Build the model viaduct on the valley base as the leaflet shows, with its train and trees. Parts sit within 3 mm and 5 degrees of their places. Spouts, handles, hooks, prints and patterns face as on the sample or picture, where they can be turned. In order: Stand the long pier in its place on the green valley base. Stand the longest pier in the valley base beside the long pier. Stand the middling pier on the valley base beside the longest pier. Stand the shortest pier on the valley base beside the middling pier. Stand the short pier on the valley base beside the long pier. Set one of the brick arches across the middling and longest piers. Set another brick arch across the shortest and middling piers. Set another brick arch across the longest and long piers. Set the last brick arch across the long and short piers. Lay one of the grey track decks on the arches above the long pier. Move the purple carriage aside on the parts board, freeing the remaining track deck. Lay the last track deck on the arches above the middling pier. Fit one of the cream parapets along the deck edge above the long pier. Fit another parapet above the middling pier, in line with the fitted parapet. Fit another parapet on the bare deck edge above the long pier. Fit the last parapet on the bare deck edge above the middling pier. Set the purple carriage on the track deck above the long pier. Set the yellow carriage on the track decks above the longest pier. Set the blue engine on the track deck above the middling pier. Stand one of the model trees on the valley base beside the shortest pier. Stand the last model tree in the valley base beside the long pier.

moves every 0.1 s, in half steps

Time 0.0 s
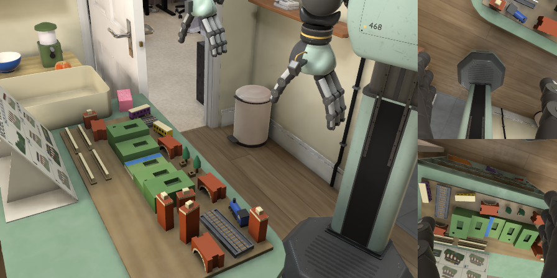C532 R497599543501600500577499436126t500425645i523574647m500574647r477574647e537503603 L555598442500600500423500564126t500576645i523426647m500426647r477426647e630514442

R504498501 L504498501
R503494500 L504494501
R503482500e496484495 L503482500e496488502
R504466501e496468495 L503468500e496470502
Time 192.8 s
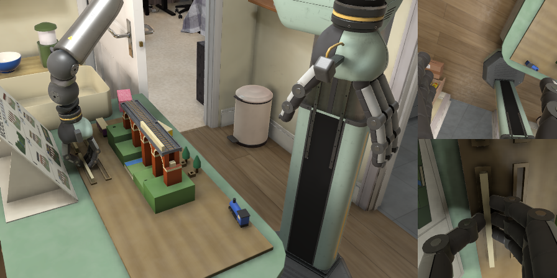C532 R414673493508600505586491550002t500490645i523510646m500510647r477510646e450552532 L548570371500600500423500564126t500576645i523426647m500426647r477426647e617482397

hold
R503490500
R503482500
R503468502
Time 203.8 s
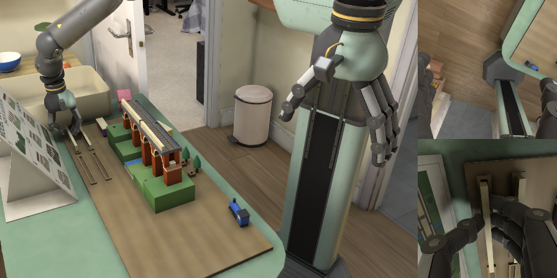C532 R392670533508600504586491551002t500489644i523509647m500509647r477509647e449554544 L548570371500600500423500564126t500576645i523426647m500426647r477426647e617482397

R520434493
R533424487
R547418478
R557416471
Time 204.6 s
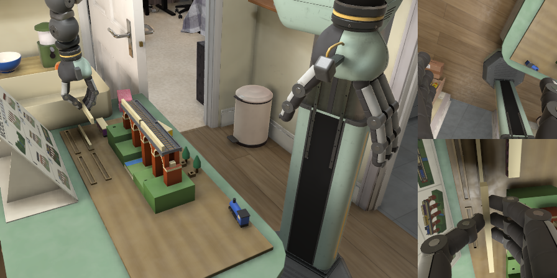C532 R412639521507600504586492551002t500489644i523509647m500509647r477509647e450533569 L548570371500600500423500564126t500576645i523426647m500426647r477426647e617482397

R588452454
R586458453
R590464451500500500500
R592470449
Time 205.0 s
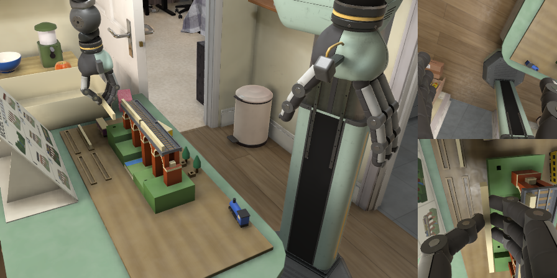C532 R431631511506600504586492551002t500489644i523509647m500509647r477509647e450531572 L548570371500600500423500564126t500576645i523426647m500426647r477426647e617482397

R593474448
R595480449e490488464
R595486449e489478449
R595488449e488484443
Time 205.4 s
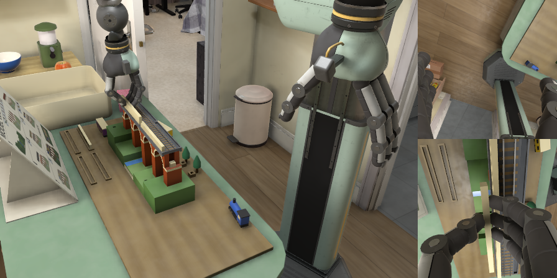C532 R451626500506600504586492551002t500489644i523509647m500509647r477509647e449528565 L548570371500600500423500564126t500576645i523426647m500426647r477426647e617482397

R588494451e488494443
R580502458e492498438
R568510464
R555518471
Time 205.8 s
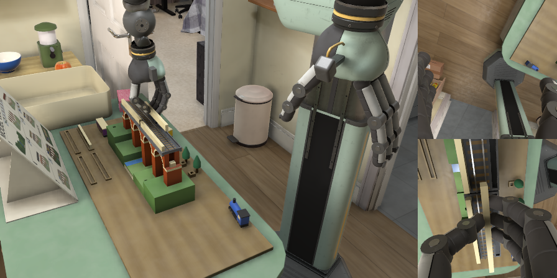C532 R468627490507600504586492551002t500489644i523509647m500509647r477509647e447527553 L548570371500600500423500564126t500576645i523426647m500426647r477426647e617482397

R540524480
R527526488
R514522495
R506514499
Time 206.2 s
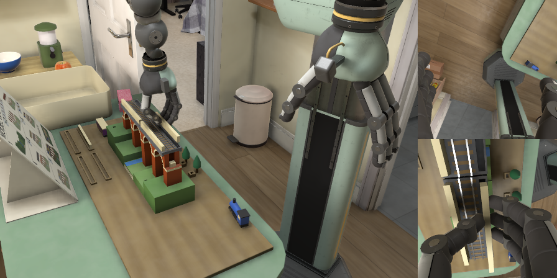C532 R474632487507600504586492550002t500489644i523509647m500509647r477509647e446530547 L548570371500600500423500564126t500576645i523426647m500426647r477426647e617482397

hold
R502500501
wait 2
Rt500517492i500486494
hold
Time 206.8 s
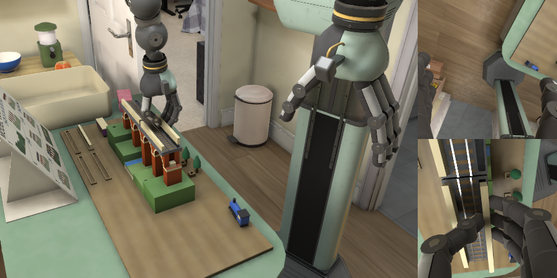C532 R474633487507600504586492551002t500489644i523509647m500509647r477509647e446531547 L548570371500600500423500564126t500576645i523426647m500426647r477426647e617482397

R500500503
hold
R502500501
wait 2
R502500501
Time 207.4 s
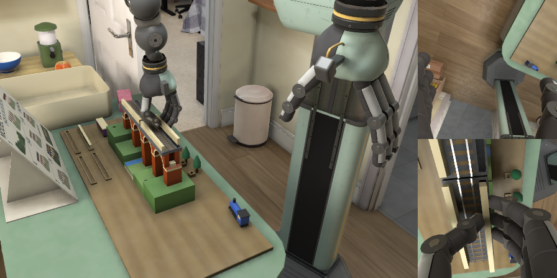C532 R474634487507600504586492551002t500489644i523508647m500509647r477509647e446531547 L548570371500600500423500564126t500576645i523426647m500426647r477426647e617482397

R502504501500502500500
R502506501
R502506501
R503504500
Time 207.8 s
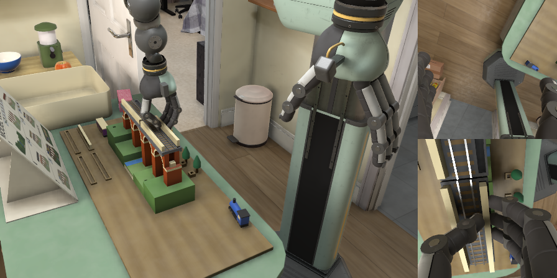C532 R474635487507600504586492550002t500489644i523508647m500509647r477509647e446531547 L548570371500600500423500564126t500576645i523426647m500426647r477426647e617482397

R503504500
R502502501
hold
hold
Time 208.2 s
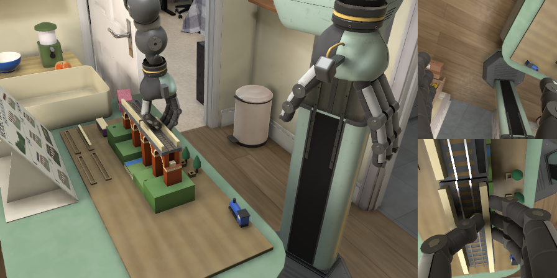C532 R474636487507600504586492550002t500489644i523508647m500509647r477509647e446532546 L548570371500600500423500564126t500576645i523426647m500426647r477426647e617482397

hold
Rt500509496i500493497m500494497r500493497
Rt500501500i500499500m500499500r500499500
Rt500499500i500501500m500501500r500501500
hold
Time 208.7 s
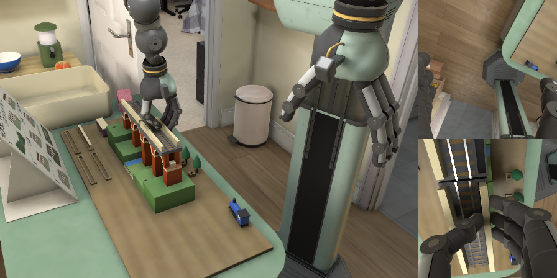C532 R474636487507600504586492550005t500488644i523510648m500510647r477510647e446532546 L548570371500600500423500564126t500576645i523426647m500426647r477426647e617482397

R502500501t500499499i500501499m500501499r500501499
Rt500498500
Rt500494500i500505499m500505499r500505499
Rt500492501i500507500m500506500r500506500
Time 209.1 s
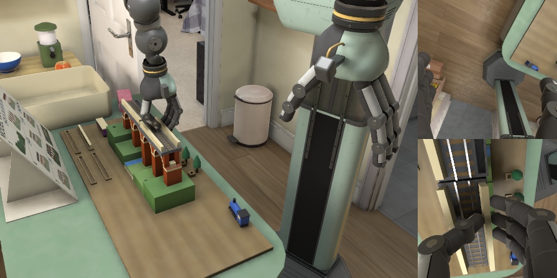C532 R474636487507600504586492550009t500486643i523513647m500513646r477513646e446532546 L548570371500600500423500564126t500576645i523426647m500426647r477426647e617482397

Rt500491501i500505500m500504500r500504500
Rt500491502i500502500
R500494500t500491502
R500486500
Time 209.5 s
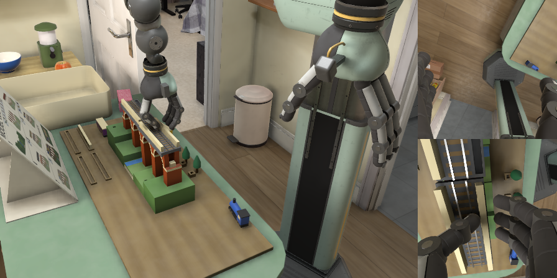C532 R474635487507600504586492550018t500480644i523516647m500516646r477516647e446532547 L548570371500600500423500564126t500576645i523426647m500426647r477426647e617482397

R496476502t500493502
R492464507t500502500
R480466520t500505500
R459474534
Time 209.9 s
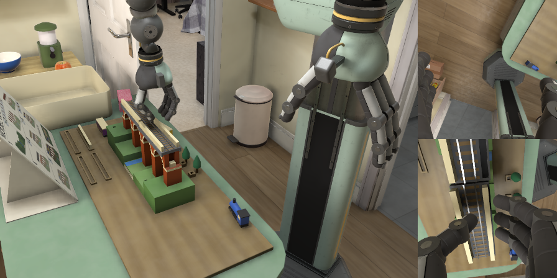C532 R470629489507600504586492550018t500480645i523516647m500516646r477516647e446529551 L548570371500600500423500564126t500576645i523426647m500426647r477426647e617482397

R438486548
R422490559t500502500e511494569
R414494563e512492567
R414498563
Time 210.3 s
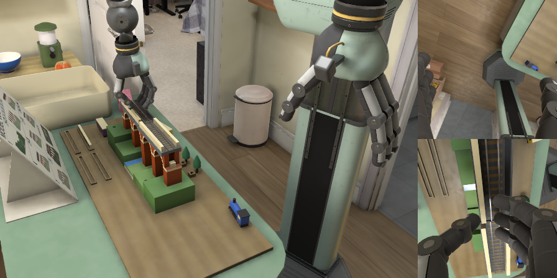C532 R453627502508600504586492550016t500482645i523516647m500516646r477516647e449528566 L548570372500600500423500564126t500576645i523426647m500426647r477426647e617482397

R413502564
R414506563
R418514561
R417522562
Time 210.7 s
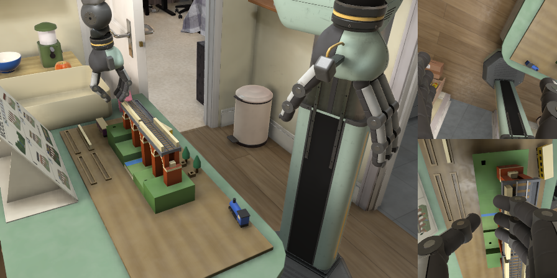C532 R434630515508600504586491550015t500482645i523516647m500516646r477516647e452530576 L548570371500600500423500564126t500576645i523426647m500426647r477426647e617482397

R418528561
R419536559
R422544556e494506485
R427552552e488506473
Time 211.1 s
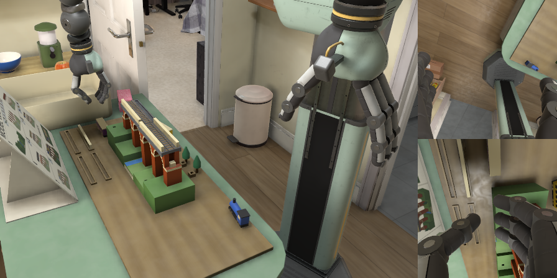C532 R416639528508600504586491550015t500482645i523516647m500516646r477516647e452532577 L548570372500600500423500564126t500576645i523426647m500426647r477426647e617482397

R432562549
R442570543
R453574535
R465574526
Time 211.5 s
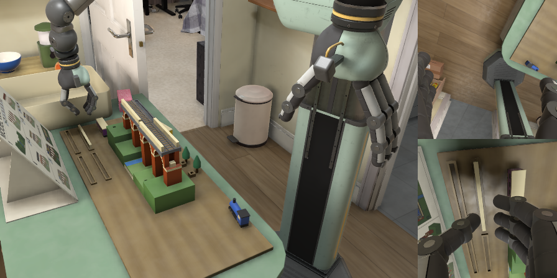C532 R403655537508600504586491550015t500482645i523516647m500516646r477516647e449537568 L548570371500600500423500564126t500576645i523426647m500426647r477426647e617482397

R478568519
R489554511
R496538505
R502524501
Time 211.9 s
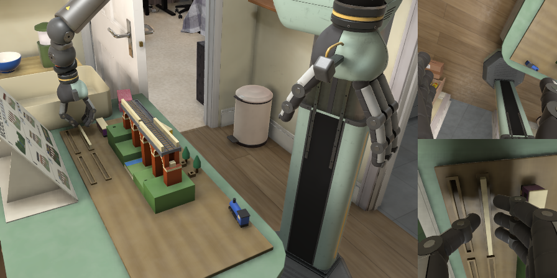C532 R400666539508600504586491550015t500482645i523516647m500516646r477516647e449544561 L548570371500600500423500564126t500576645i523426647m500426647r477426647e617482397

R503512500500498500500
R504504501500498500500
hold
hold
hold
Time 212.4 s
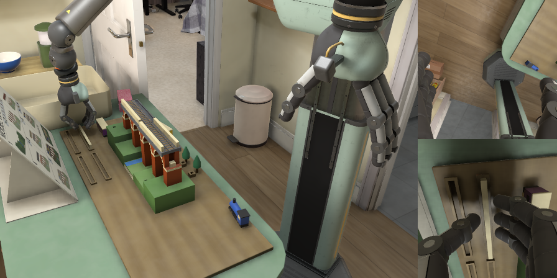C532 R401667539508600504586491551015t500482645i523516647m500516646r477516647e449546560 L548570371500600500423500564126t500576645i523426647m500426647r477426647e617482397

hold
hold
R503494500
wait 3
R504504501
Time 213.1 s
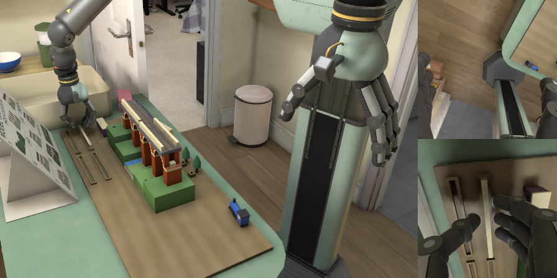C532 R400667539507600504586491551015t500482645i523516647m500516646r477516647e449545560 L548570371500600500423500564126t500576645i523426647m500426647r477426647e617482397

R504510501
R503520500
R503524500
R503520500
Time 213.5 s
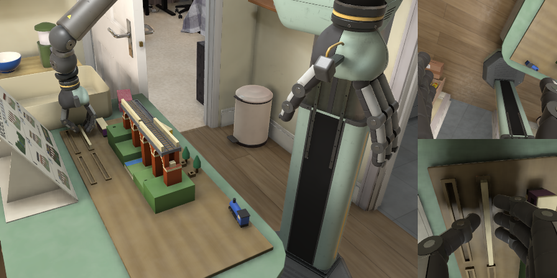C532 R401671539508600504586491551015t500482645i523516647m500516646r477516647e449549558 L548570371500600500423500564126t500576645i523426647m500426647r477426647e617482397

R503512500
hold
R503500502
hold
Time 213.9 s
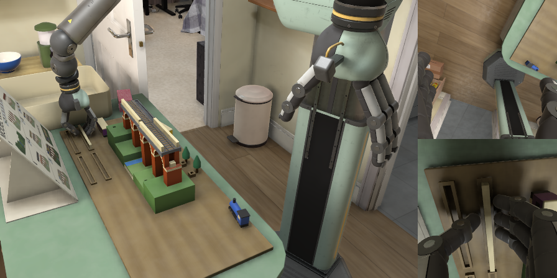C532 R401674539508600504586491551015t500482645i523516647m500516646r477516647e449550556 L548570372500600500423500564126t500576645i523426647m500426647r477426647e617482397

hold
Rt500502500i500498500m500499500r500498500
Rt500505500i500495500m500496500r500495500
Rt500505500i500495500
Rt500505500i500495500m500496500r500495500
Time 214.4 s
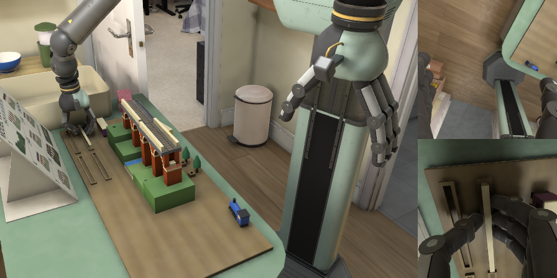C532 R401674539508600504586491551008t500486645i523512647m500513646r477512647e449550556 L548570371500600500423500564126t500576645i523426647m500426647r477426647e617482397

Rt500505500i500495500m500496500r500495500
Rt500505500i500495500m500496500r500495500
R503496500t500500499i500500499m500496501r500500499
Rt500505497i500497498m500499499r500497498
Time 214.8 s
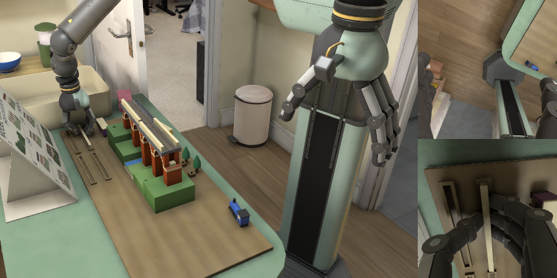C532 R401673539508600504586491551005t500487646i523510647m500510647r477510647e449550556 L548570372500600500423500564126t500576645i523426647m500426647r477426647e617482397

Rt500513494i500493497m500495497r500493497
Rt500520490i500489496m500492495r500489496
Rt500521489i500488495m500490495r500488495
Rm500490496
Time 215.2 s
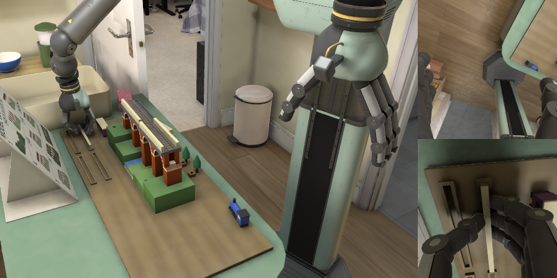C532 R401674539508600504586491551002t500490644i523510647m500510646r477509647e449550556 L548570371500600500423500564126t500576645i523426647m500426647r477426647e617482397

hold
hold
R503488500
R504478501
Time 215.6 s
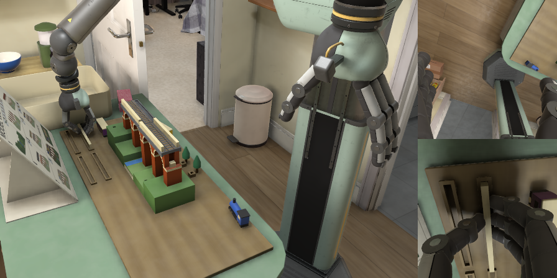C532 R401672538508600504586491551002t500490644i523509646m500510646r477509647e449550557 L548570371500600500423500564126t500576645i523426647m500426647r477426647e617482397

R507462500
R510446500500502500500
R519428502500508500500
R527418501500516500500
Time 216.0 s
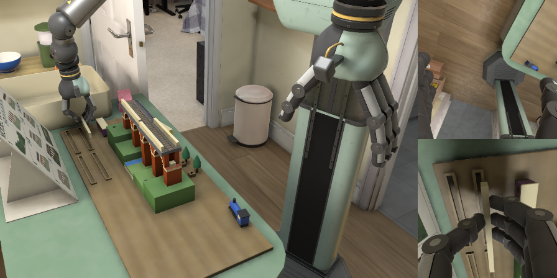C532 R403660539507600504588492547002t500490644i523509646m500510646r477509647e449542565 L548570371500600500423500564126t500576645i523426647m500426647r477426647e617482397

R532422502500526500500
R533434500500534500500
R533446500500538500500
R532454497500540500500
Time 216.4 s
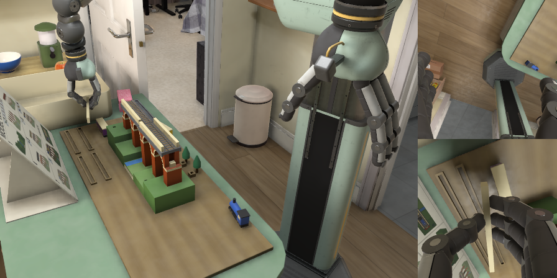C532 R409647538507600502597493523002t500490644i523509646m500510646r477509647e453536577 L548570372500600500423500564126t500576645i523426647m500426647r477426647e617482397

R532460497501540498500
R532464497501538498500
R532466494500538500500
R531468496500538500500
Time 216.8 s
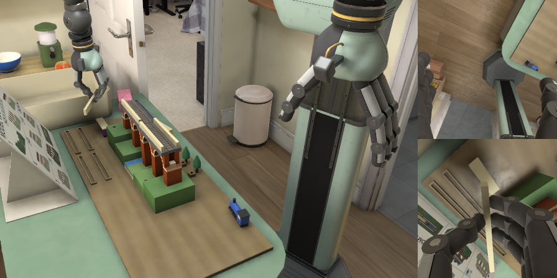C532 R416639537507600500600493494002t500490644i523509646m500510646r477509647e456534585 L548570371500600500423500564126t500576645i523426647m500426647r477426647e617482397

R532472497498540499500
R532474494500540500500
R532476494500538500500
R530478493500538500500
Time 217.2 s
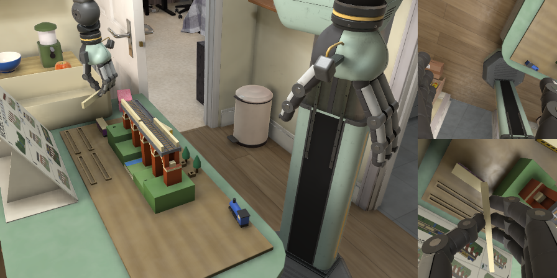C532 R422634536507600498594493465002t500490644i523509646m500510646r477509647e459533591 L548570372500600500423500564126t500576645i523426647m500426647r477426647e617482397

R530480493500540500500
R529480492500540500500
R529482492500538500500
R529484492500538500500
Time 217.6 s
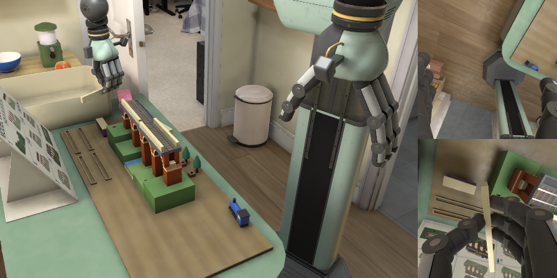C532 R428631534506600496579493439002t500490644i523509646m500510646r477509647e462533595 L548570371500600500423500564126t500576645i523426647m500426647r477426647e617482397

R530484490500538500500t500519490m500489495r500488495
R530486490500538500500
R530488490500540500500
R529488489500540500500
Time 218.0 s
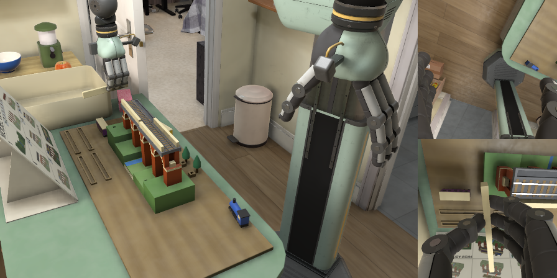C532 R434628532504600495558493419002t500490644i523509646m500510646r477509647e464533597 L548570371500600500423500564126t500576645i523426647m500426647r477426647e617482397

R527488488500538500500
R529490489500538500500
R527492488500538500500
R528492486500540500500
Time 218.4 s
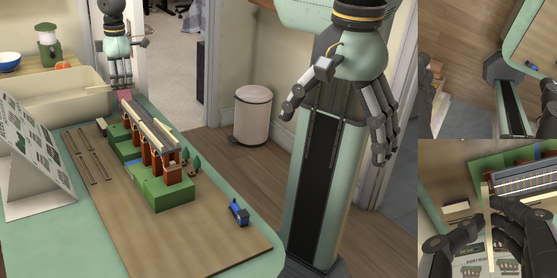C532 R439626529502600494532494406002t500490644i523509646m500510646r477509647e465533598 L548570371500600500423500564126t500576645i523426647m500426647r477426647e617482397

R527492485500540500500
R527494485500538500500
R528496483500538500500
R527496485500538500500
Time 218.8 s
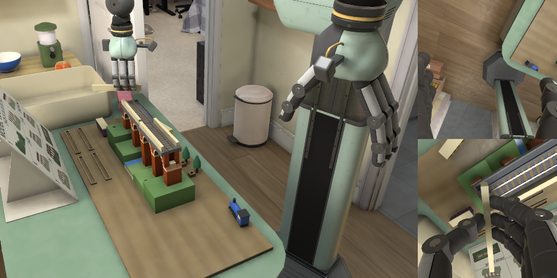C532 R444626526500600494504494400002t500490644i523509646m500510646r477509647e464533598 L548570371500600500423500564126t500576645i523426647m500426647r477426647e617482397

R525496484500540500500
R526498482500540500500
R525498481500538500500
R525498481500538500500
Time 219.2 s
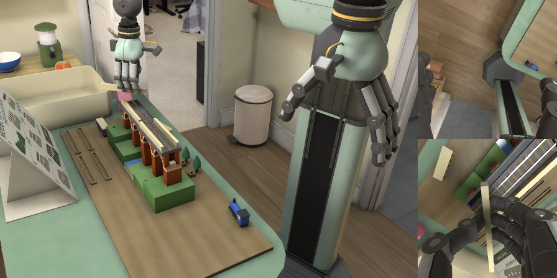C532 R449626522499600495475494403002t500490644i523509646m500510646r477509647e462533596 L548570371500600500423500564126t500576645i523426647m500426647r477426647e617482397

R525500481500540500500
R525502481500538500500
R525502481500538500500
R524502478500538500500
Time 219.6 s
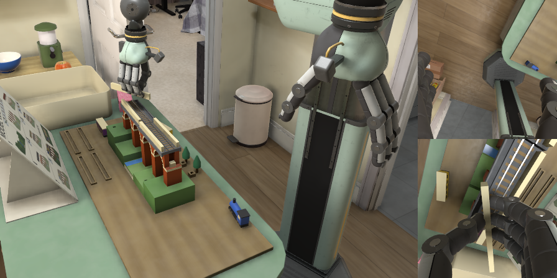C532 R454626518497600496448495415002t500490644i523509646m500510646r477509647e460533591 L548570371500600500423500564126t500576645i523426647m500426647r477426647e617482397

R521504479500538500500e482494468 Le496502499
R523504480500540500500
R521504479500538500500
R522508481500534500500
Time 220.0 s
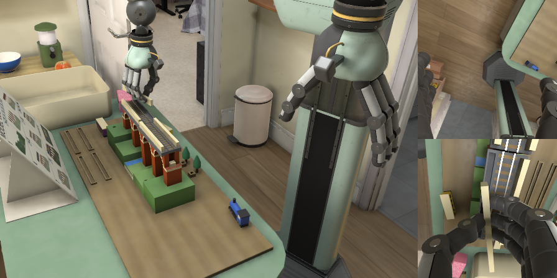C532 R458628513496600497426495433002t500490644i523509646m500510646r477509647e456532585 L548570371500600500423500564126t500576645i523426647m500426647r477426647e617482397

R517508481500530500500
R518508483500526500500
R516512482500520500500
R515516484500514500500
